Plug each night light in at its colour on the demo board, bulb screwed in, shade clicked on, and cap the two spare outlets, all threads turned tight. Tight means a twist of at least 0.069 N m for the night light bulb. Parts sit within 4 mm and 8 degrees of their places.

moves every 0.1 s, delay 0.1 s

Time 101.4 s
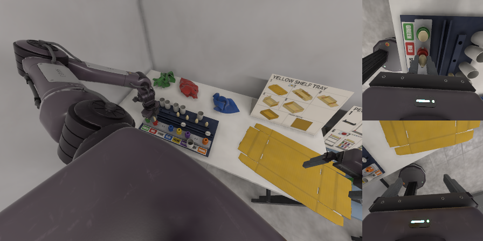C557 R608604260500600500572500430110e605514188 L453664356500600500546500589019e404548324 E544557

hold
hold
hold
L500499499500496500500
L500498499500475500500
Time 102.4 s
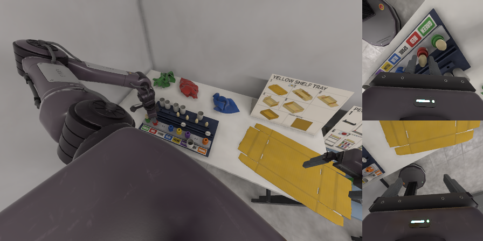C557 R608604260500600500572500430110e605514188 L453664356500600500457500590031e404548324 E544557

L500499499500443500500
L500499498500442500500
L500499498500442500500
L500499499500442500500
L500499499500443500500
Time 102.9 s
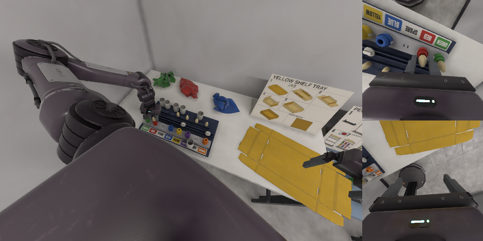C557 R608604260500600500572500430110e605514188 L453664356500600500400500502031e404548324 E544557

L500499499500443500500
L500499499500442500500
L500499498500442500500
L500499498500442501500
L500499499500443501500
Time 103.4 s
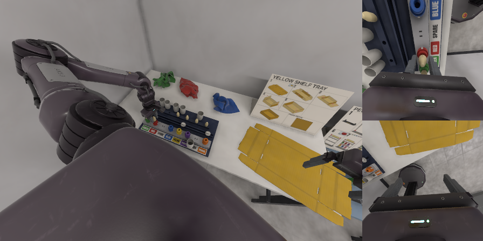C557 R608604260500600500572500430110e605514188 L453664356500600500464500407031e404548324 E544557

Re500500503 L500499499500442500500e499505500
L500499499500442500500
L500499499500442500500
L499500497500444500500
L500499498500452500500
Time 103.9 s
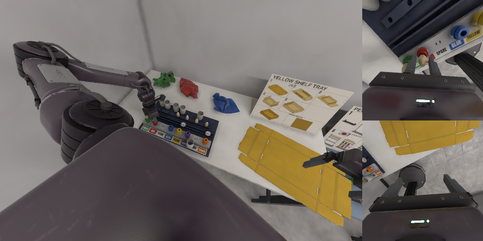C557 R608604260500600500572500430110e605514188 L453664356500600500559500419031e404548324 E544557

L500499499500462500469
L500499499500478500500
hold
hold
hold
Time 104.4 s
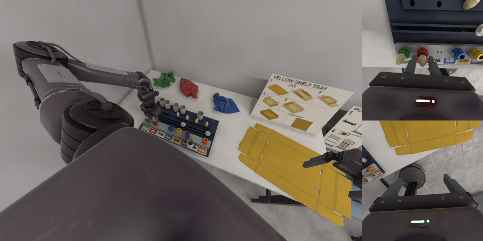C557 R608604260500600500572500430110e605514188 L453664356500600500589500454025e404548324 E544557

hold
hold
hold
L500499499500504500500
L500499499500525500500
L500500499501546500500
